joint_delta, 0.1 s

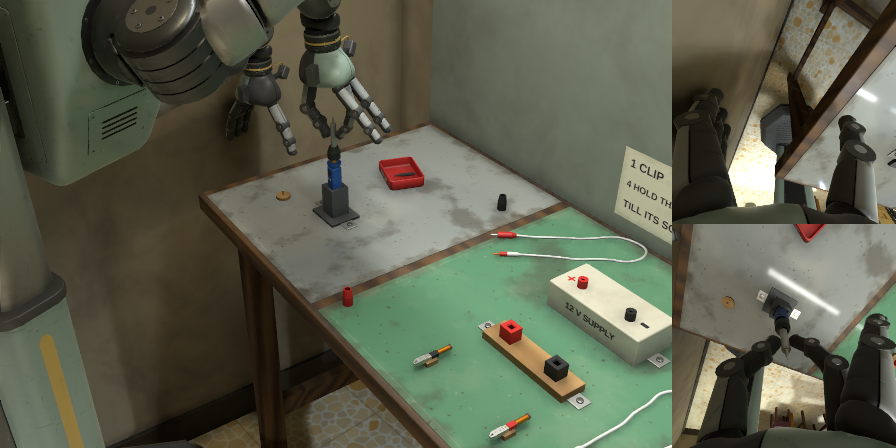R joints 120 26 -125 118 -63 13 -106, 466 -152 957, 2 -7 -100, 21 -97 7, 8, tips 0 -13 145, 23 92 138, 0 13 147, -23 94 137. L joints 25 -1 -22 89 20 -114 92, 567 108 823, 0 0 -100, 0 -100 0, 126, tips 0 76 145, 23 -74 147, 0 -74 147, -23 -74 147. Torso joints 733. Camera -519 -926 1571, 66 52 -54, 60 -80 -3

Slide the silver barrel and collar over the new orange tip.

R500500480503527489427507t500495500i500501499m500504500r500501500 L501500500501500499500500 T499
